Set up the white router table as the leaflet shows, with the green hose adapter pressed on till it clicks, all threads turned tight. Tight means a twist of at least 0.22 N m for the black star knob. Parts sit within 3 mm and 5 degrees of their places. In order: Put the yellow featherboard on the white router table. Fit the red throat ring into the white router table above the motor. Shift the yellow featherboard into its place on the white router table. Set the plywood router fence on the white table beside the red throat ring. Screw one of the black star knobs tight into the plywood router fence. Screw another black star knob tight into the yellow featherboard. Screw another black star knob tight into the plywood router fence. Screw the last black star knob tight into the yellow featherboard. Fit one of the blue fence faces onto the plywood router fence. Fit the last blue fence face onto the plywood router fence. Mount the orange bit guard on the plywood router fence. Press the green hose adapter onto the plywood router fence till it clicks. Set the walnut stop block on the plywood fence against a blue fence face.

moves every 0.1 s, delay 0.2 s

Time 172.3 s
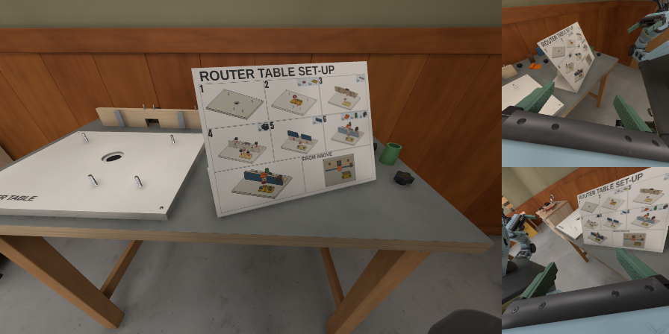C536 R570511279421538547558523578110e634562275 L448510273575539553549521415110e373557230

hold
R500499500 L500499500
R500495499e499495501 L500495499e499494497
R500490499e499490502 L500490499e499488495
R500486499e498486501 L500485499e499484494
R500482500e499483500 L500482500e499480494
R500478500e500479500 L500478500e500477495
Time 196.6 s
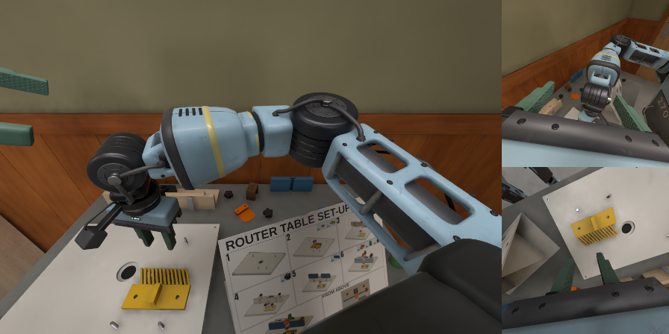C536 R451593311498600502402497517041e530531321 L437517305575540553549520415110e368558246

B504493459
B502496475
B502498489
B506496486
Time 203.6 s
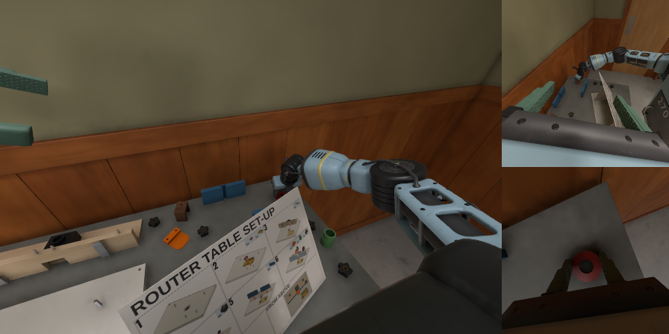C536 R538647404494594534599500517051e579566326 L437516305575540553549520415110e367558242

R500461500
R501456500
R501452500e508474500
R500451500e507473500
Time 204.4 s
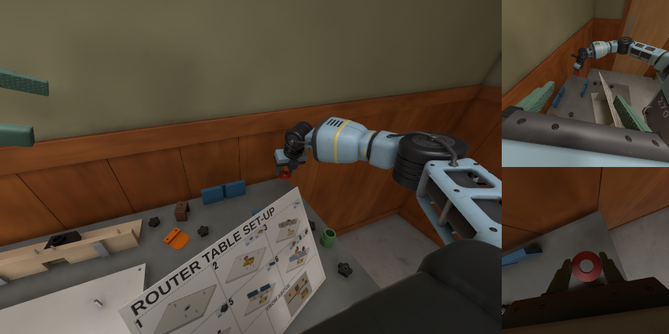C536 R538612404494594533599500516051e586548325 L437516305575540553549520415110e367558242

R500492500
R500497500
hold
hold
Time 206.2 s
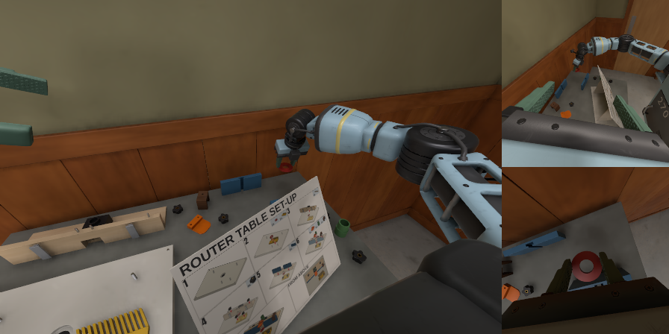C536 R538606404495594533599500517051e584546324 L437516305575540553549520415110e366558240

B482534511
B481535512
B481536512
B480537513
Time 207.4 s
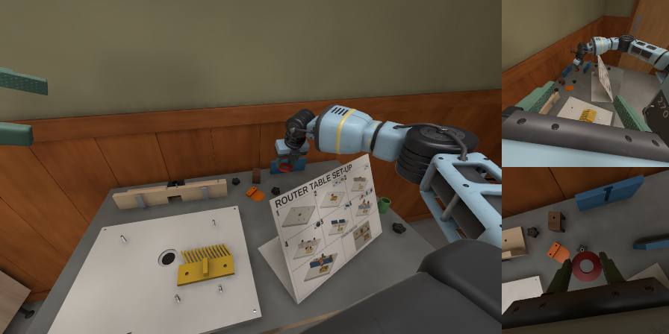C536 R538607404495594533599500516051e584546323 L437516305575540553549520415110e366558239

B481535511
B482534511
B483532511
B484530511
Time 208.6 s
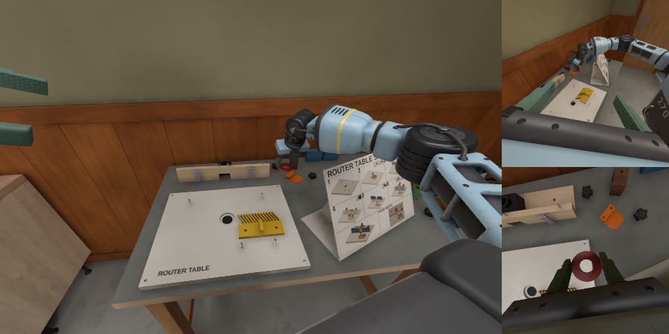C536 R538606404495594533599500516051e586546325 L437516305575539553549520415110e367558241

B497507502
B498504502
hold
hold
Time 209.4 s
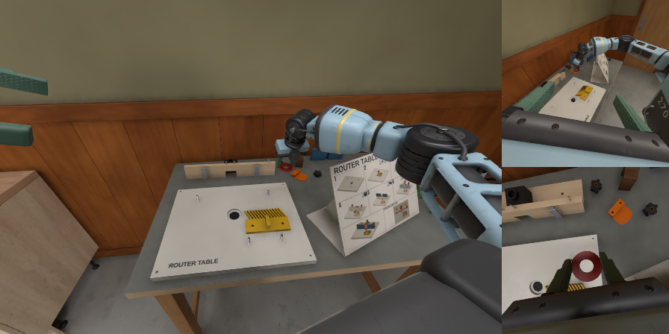C536 R538607404494594533599500517051e586546325 L437516305575540553549520415110e367558242

R478510486504490499500
R469513480506486498500
R462513476506483497500
R458511472505481497500
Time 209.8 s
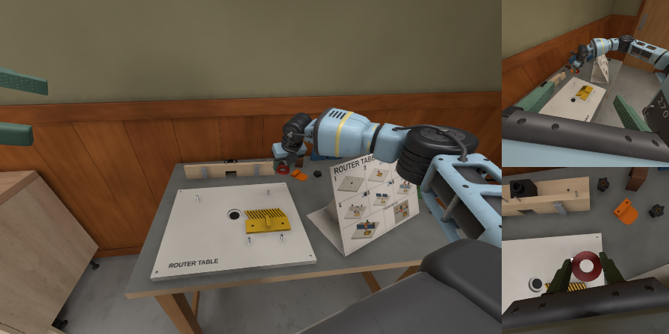C536 R531609400492593537596497526051e587547325 L437516305575540553549520415110e367558242

R456509470503480497500
R456509470501479497500e484500505
R457512470498480498500e481501505
R460519472496481500500
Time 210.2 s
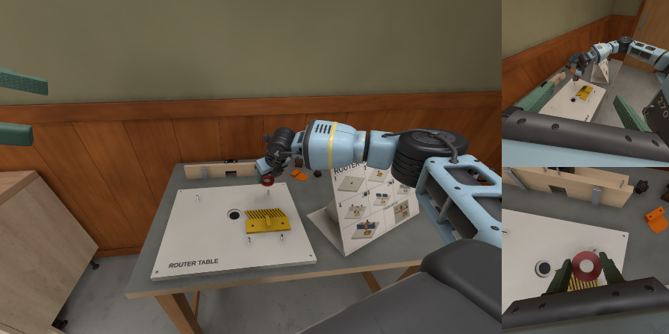C536 R513614388486591539584490553051e582548326 L437516305575540553549520415110e367558242

R463528473494481501500
R468532477493484502500
R474529482494487502500
R484524489496492502500
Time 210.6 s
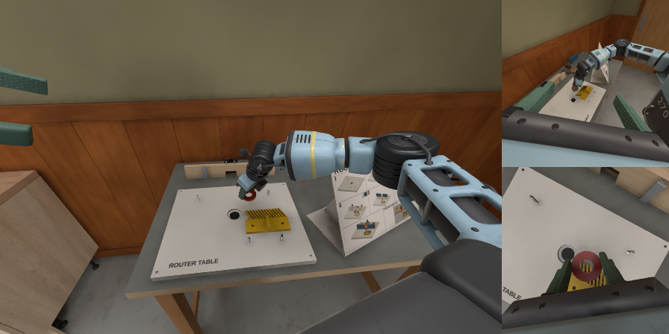C536 R495624377476593527565495576051e573554328 L437516305575540553549520415110e367558242

R494518495498497501500
R499509498
R500503499
R500501500
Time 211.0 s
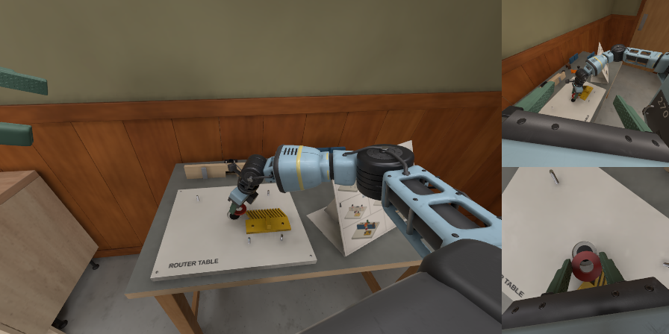C536 R489633372472594520558500582051e569559328 L437516305575540553549520415110e367558242

hold
R500501501
R495506503
R490511505500500499500
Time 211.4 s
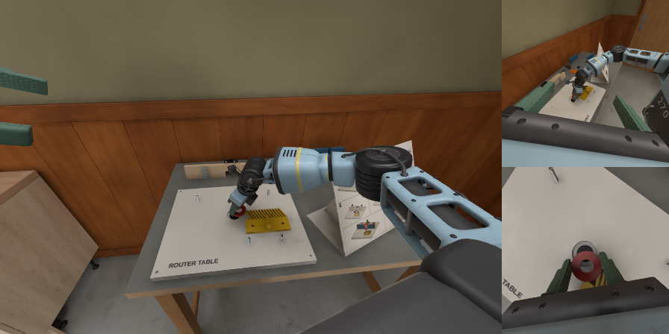C536 R489634372472594520558500582051e569559328 L437516305575540553549520415110e367558242

R488512505
R490510505
R495508502
R499505501
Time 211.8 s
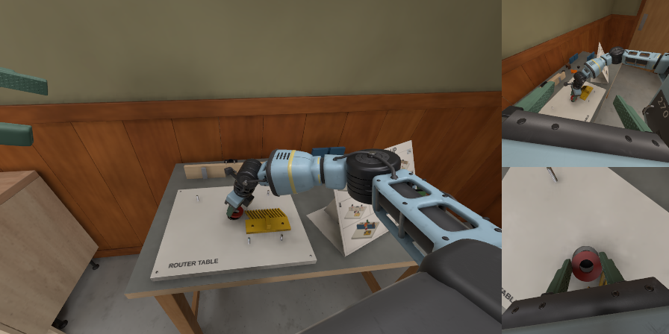C536 R485638374473594520558500582051e563562328 L437516305575540553549520415110e367558242

R500504500
R500504500
hold
hold
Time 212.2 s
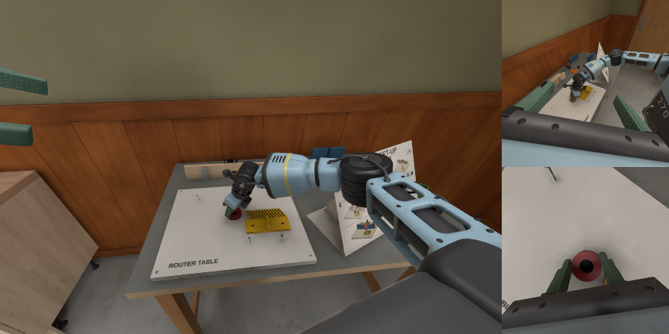C536 R484641375473594520558499582051e562564328 L437516305575540553549520415110e367558242

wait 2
R500501500
R500503500
R500504500
R500504500
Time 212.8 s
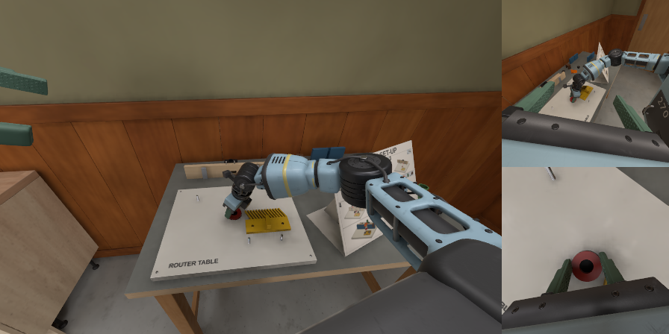C536 R485642375473594520558499582051e562564328 L437516305575540553549520415110e367558242

R500503500
R500504500
hold
R500500500
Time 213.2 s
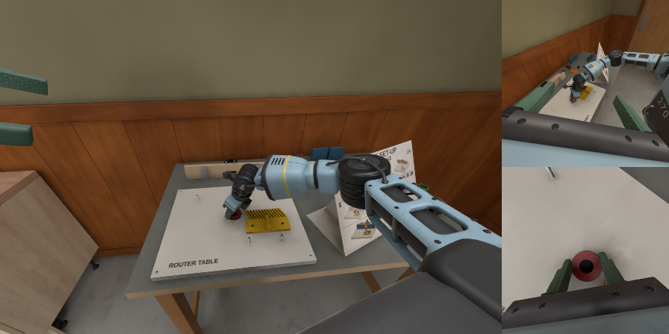C536 R485642375473594520558499582051e561564328 L437516305575540553549520415110e367558242

hold
hold
hold
hold
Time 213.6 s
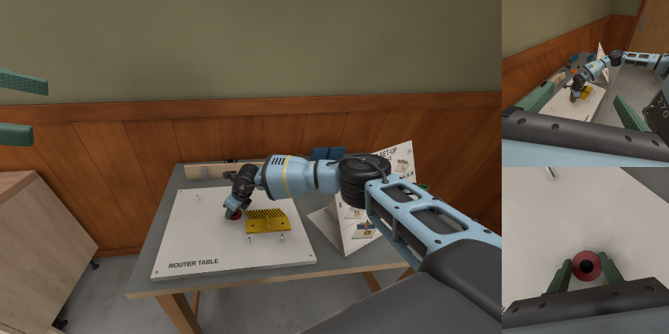C536 R485642375473594520558499582051e561564328 L437516305575540553549520415110e367558242

hold
R500500500500500500519
hold
hold
R501501501
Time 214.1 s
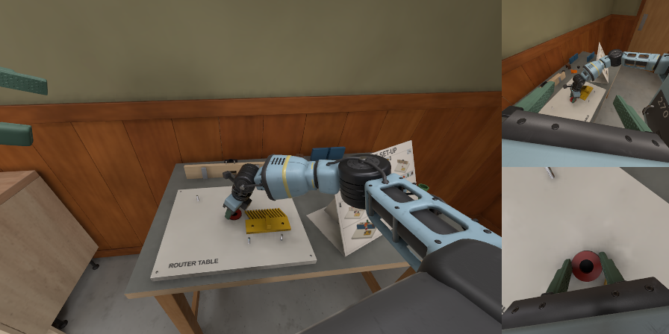C536 R485642375473594520558499582063e561564328 L437516305575540553549520415110e367558242

R500496501
R500484500
R500473500
R501471500
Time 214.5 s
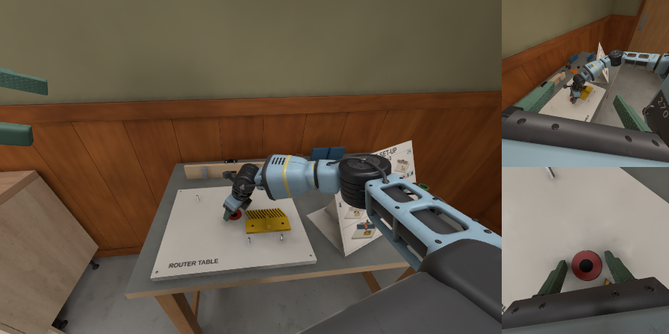C536 R485641375473594520558499582070e562563328 L437516305575540553549520415110e367558242

R500478499
R500489500
hold
hold
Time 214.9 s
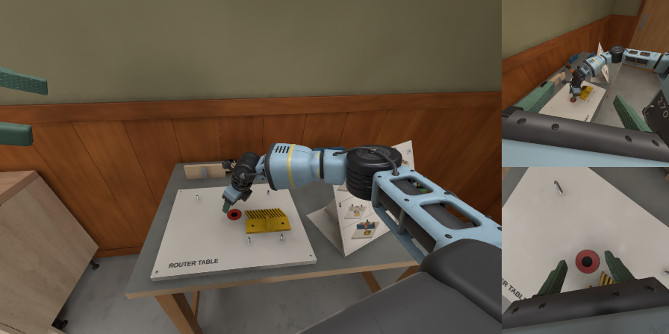C536 R485630375473594520558499582070e564558329 L437516305575539553549520415110e367558242

hold
R503489498500502500500
R507479495500505500493
R517481489501513501500
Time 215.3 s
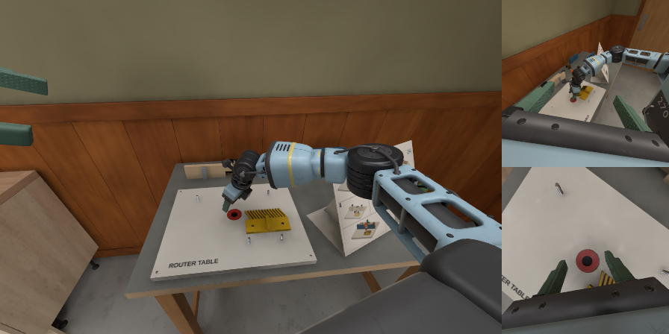C536 R485628374473594520559499581070e565557329 L437516305575540553549520415110e367558242

R528492482501521501493
R533498480502525501500
R534499480502526501493
R533500479501527502500e525496494
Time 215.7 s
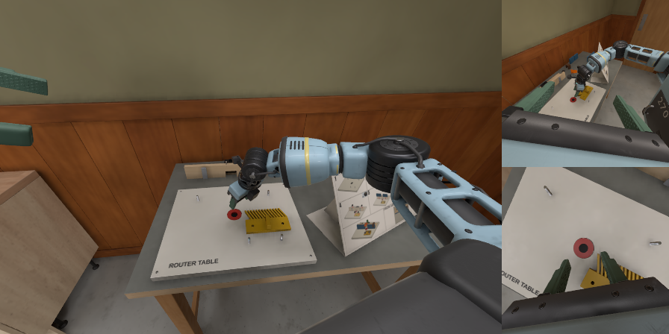C536 R496623368479593530579498562057e577552328 L437516305575539553549520415110e367558242

R533500479501527502494e523497493
R533501479502525501500e521500493
R531501481502523501500
R524501485501519501500
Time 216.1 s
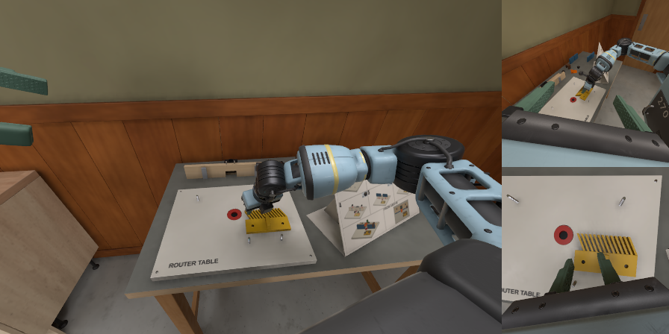C536 R510622359490591539596499527044e588552324 L437516305575539553549520415110e367558242

R516500490500513501500
R508500495500506500500
R502500498500502499497
hold
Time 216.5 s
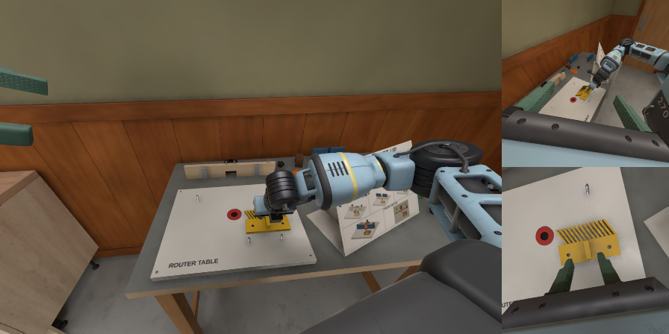C536 R518622353497591542600500507044e592553323 L437516305575540553549520415110e367558242

hold
hold
hold
R500512506
R501524511
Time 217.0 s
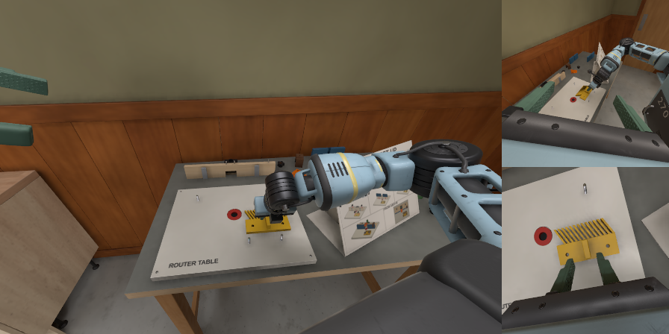C536 R518622353498591542600499506041e592553323 L437516305575540553549520415110e367558242

R501529512500500501500
R499525511e495509501
R499521509
R499516507
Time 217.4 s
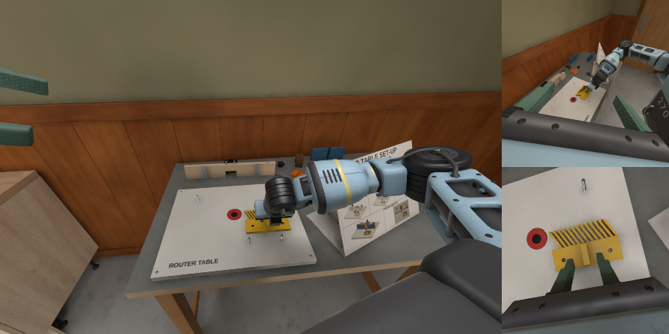C536 R518632357498591542600500506041e590558323 L437516305575540553549520415110e367558242

R500510504
R500503502
hold
R500500499500499500465
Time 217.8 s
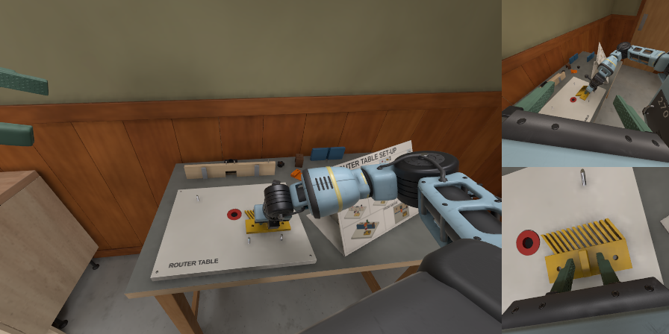C536 R518638360498591542600500506041e589560323 L436517305575540553549520415110e367558242

hold
R500500500500500500500
hold
hold
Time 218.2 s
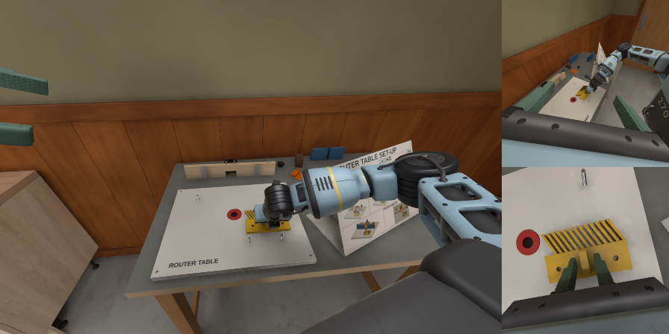C536 R518638360497591542600500507016e589560323 L436517305575540553549520415110e367558242

hold
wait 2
R500485498
R499472493
R495472478
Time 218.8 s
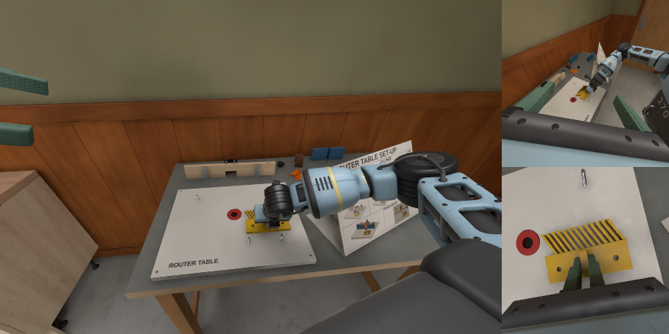C536 R518636360497591542600500507013e589559323 L436517305575540553549520415110e367558242

R493482463499499500500e500492501
R493489466e498494502
R495493476
R497496488
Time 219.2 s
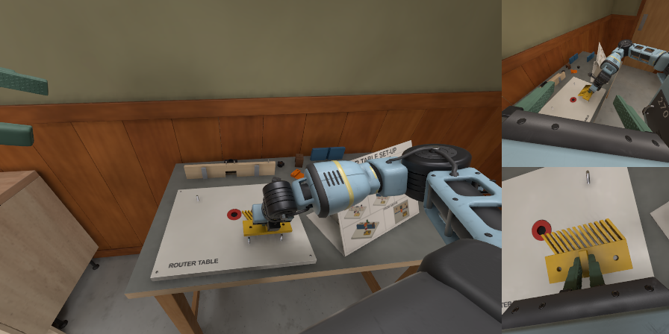C536 R515627348496591542600501508013e590555324 L437516305575540553549520415110e367558242

hold
hold
hold
R500503501
R500507501
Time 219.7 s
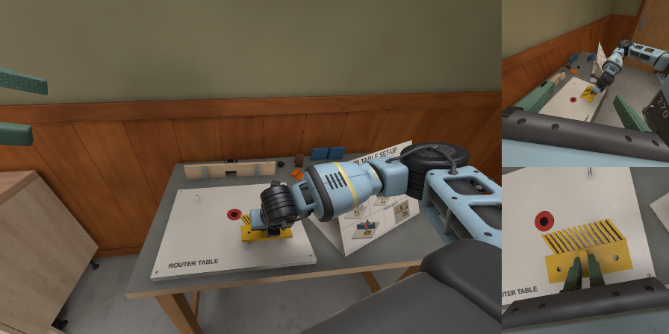C536 R514626344496591541600501508013e589555324 L437516305575540553549520415110e367558242

R500507501
R500505501
R500504500
R500504499
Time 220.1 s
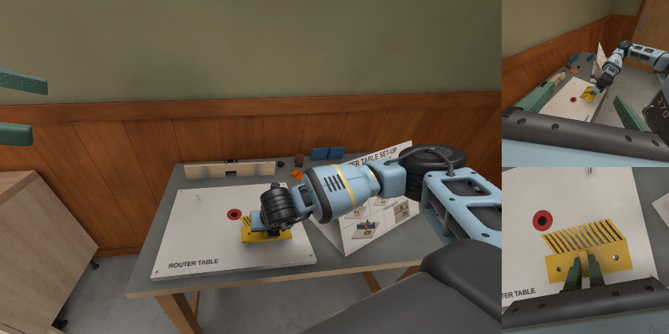C536 R514628345496591542600500507013e589556324 L437516305575540553549520415110e367558242

hold
hold
hold
R499500500
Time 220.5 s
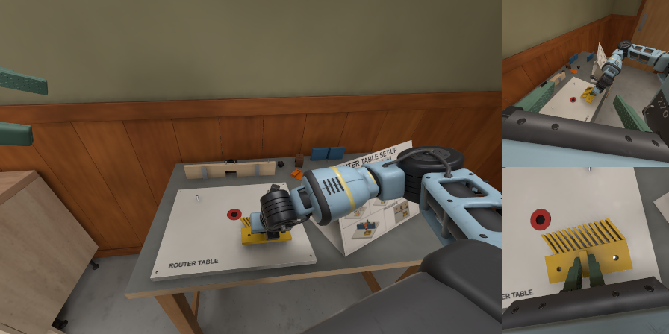C536 R514630345496591541600500507013e589557324 L437516305575540553549520415110e367558242

R499501500
R499502500
R500504500
R500505500
R500505500
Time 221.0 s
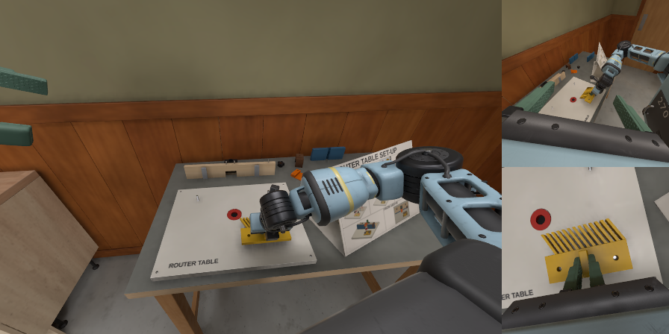C536 R514630345496591542600501508013e588557324 L437516305575540553549520415110e367558242

R500505500
R500505500
R500505500
R500505500
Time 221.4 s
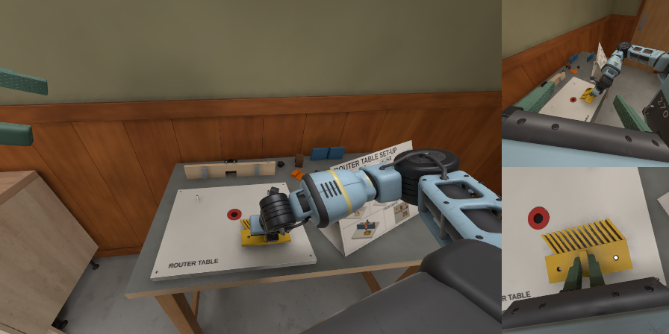C536 R514633345496591541600500508013e588559324 L437516305575540553549520415110e367558242

R500505500
R500505500
R500505500
R500506500
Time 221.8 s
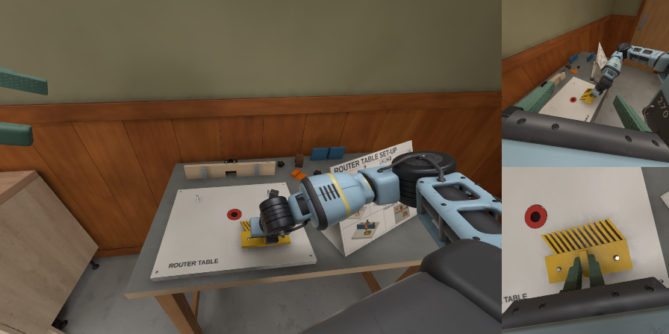C536 R514635345497591542600500507013e588560324 L437516305575540553549520415110e367558242

R500506500
R500505500
R500503500
hold
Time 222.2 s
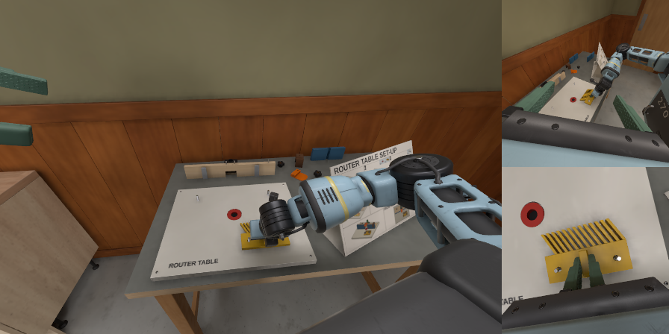C536 R514638345497591542600500508013e587562324 L437516305575540553549520415110e367558242

hold
R500501499499500500519
R500498500e499495501
R500485500e502488501
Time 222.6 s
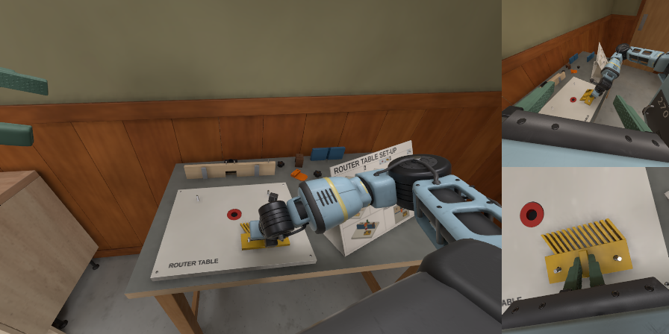C536 R514638345497591542600500507014e587562324 L437516305575540553549520415110e367558242

R500471500e505484500
R501471499e505485499
R501478500
R500487500
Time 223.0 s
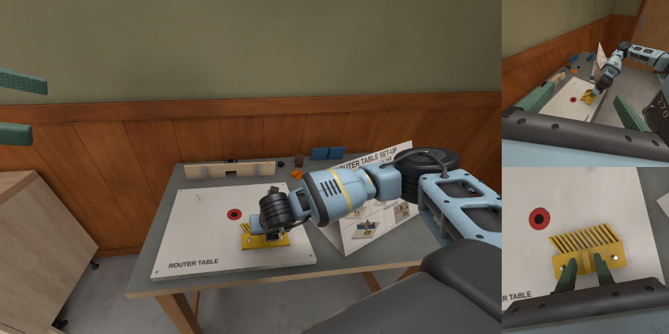C536 R514629345497591542600500507032e588556324 L437516305575539553549520415110e367558242

hold
hold
hold
hold
B502497505
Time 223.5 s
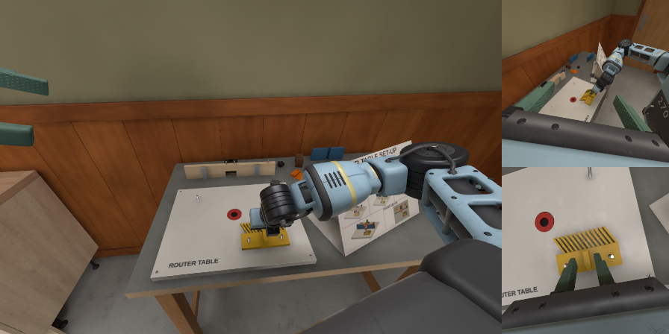C536 R514625345497591541600500507032e589554324 L436517305575540553549520415110e367558242

B505492514
B509486525
R501501502 B513480535
B517475543
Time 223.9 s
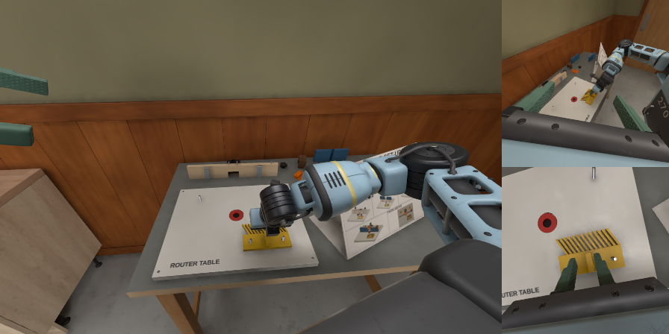C536 R514625345497591542600500507032e589554324 L436516305575539553549520415110e368558243

B520472549
B522469555
B523468558
B523467560
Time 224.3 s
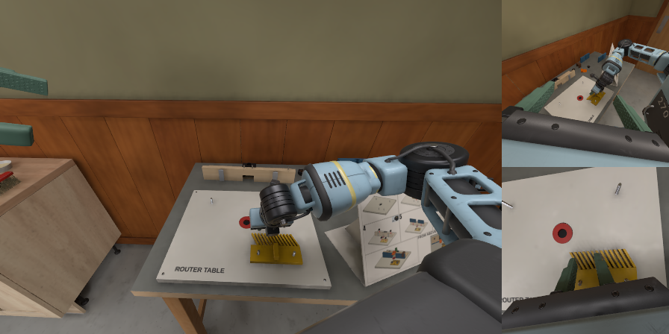C536 R514625345497591541600500507032e589554324 L436516305575539553549520415110e367558242

B523467560
B523467559
B522469555
B520472550
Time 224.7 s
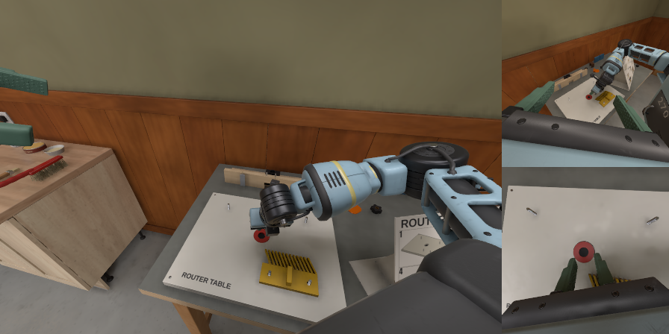C536 R514625345497591541600500507032e589554324 L436516305575539553549520415110e367558242

B516477542
B513481534
B509486525
B506491515
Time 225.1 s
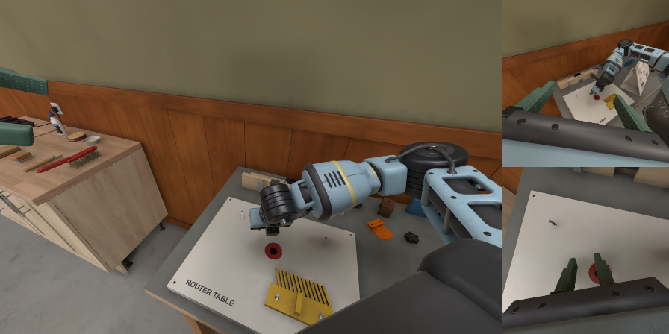C536 R514626345497591541600500507032e589554324 L436517305575540553549520415110e367558242

B502497506
hold
hold
hold
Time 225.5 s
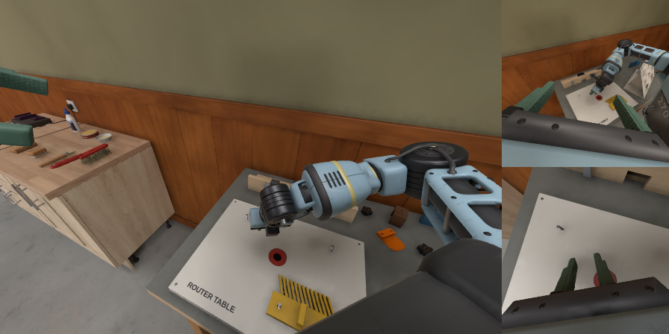C536 R514626345497591541600500507032e589554324 L436517305575540553549520415110e367558242

hold
hold
hold
hold
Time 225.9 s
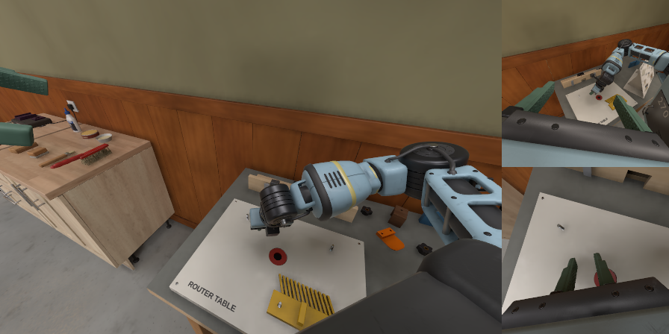C536 R514626345497591541600500507032e589554324 L436517305575540553549520415110e367558242

R503487504500501501500
R508476512499503502503
R516481527498506505500
R524493541497510508518
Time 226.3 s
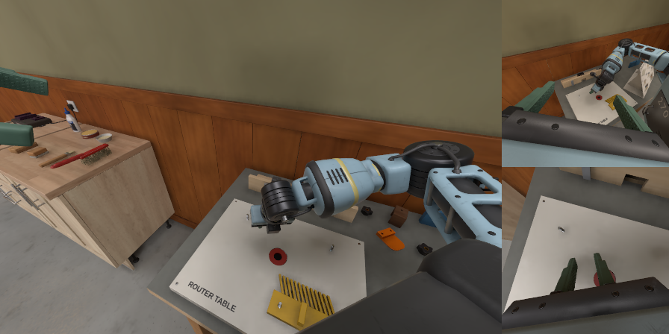C536 R516620348496591541600502505035e592552323 L436516305575539553549520415110e367558242

R529499548497512508500
R531499550499512507535e517498491
R531499550500513504500
R531500550501513502532
